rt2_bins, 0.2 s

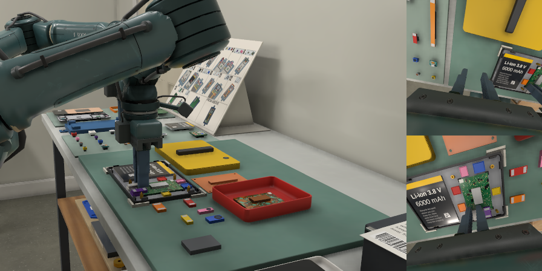R 370 38 34, 0 0 -100, 0 -100 0, 11. L 399 241 84, 0 0 -100, 0 -100 0, 32. Base. Camera 118 -780 341, 41 88 -25, 91 -42 2

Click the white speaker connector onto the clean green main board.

0 128 127 119 128 128 128 255 128 128 128 128 128 128 181 128 128 128
